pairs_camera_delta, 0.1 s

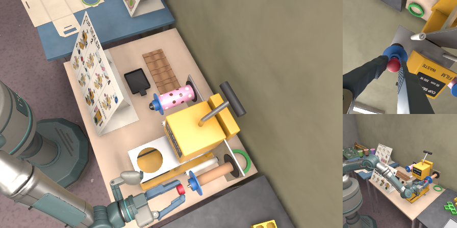R 18 220 704, 90 -37 22, -43 -78 46, 29. Base. Camera 1763, 7 -37 -93

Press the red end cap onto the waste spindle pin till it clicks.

position x=+8 y=-3 z=+0 rotation rx=+0.0 ry=+0.2 rz=+0.5 grip=-8 | base forward=+0 left=+0 turn_left=+0.0
